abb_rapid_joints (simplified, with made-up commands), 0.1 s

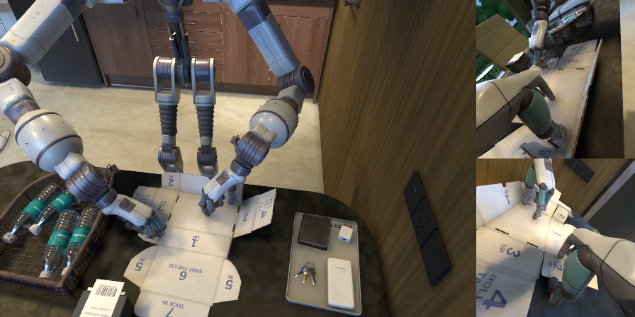R joints 78 32 -98 80 100 -25 -40, 693 10 7, 4 12 -99, 31 94 13, 33, tips 23 21 136, 24 94 137, 8 54 93. L joints 22 37 -20 103 57 -65 -32, 584 226 22, -1 0 -100, -60 80 0, 46, tips 21 -12 154, 21 -102 154, 8 -54 91. Torso joints 537. Base. Camera 1261 336 910, -72 -5 -70, -7 100 0
T_ROB_R: MoveAbsJ [77.7,31.6,-98.1,79.6,99.5,-25.4,-39.8], v10, fine, tool0;
T_ROB_R: g_MoveTo 32.6;
T_ROB_R: Set_thumb [23.1,21.2,136.2];
T_ROB_R: Set_index [23.9,94.0,137.2];
T_ROB_R: Set_middle [8.5,54.4,92.7];
T_ROB_L: MoveAbsJ [22.5,36.7,-19.6,102.9,57.1,-65.3,-32.4], v10, fine, tool0;
T_ROB_L: g_MoveTo 45.7;
T_ROB_L: Set_thumb [20.8,-11.9,153.5];
T_ROB_L: Set_index [21.3,-101.7,153.9];
T_ROB_L: Set_middle [8.3,-54.2,90.7];
Set_torso [536.9];
Set_base [0.0,0.0,0.0];

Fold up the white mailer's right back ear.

T_ROB_R: MoveAbsJ [79.4,31.8,-98.5,81.0,99.1,-25.3,-37.9], v80, fine, tool0;
T_ROB_R: g_MoveTo 32.2;
T_ROB_R: Set_thumb [24.2,21.6,137.1];
T_ROB_R: Set_index [23.7,94.1,137.2];
T_ROB_R: Set_middle [8.5,54.4,92.8];
T_ROB_L: MoveAbsJ [22.1,36.4,-19.7,101.6,57.1,-64.2,-33.7], v150, fine, tool0;
T_ROB_L: g_MoveTo 47.0;
T_ROB_L: Set_thumb [20.8,-11.7,153.8];
T_ROB_L: Set_index [21.3,-104.5,154.3];
T_ROB_L: Set_middle [8.3,-54.2,90.8];
Set_torso [535.4];
Set_base [0.1,0.0,0.0];
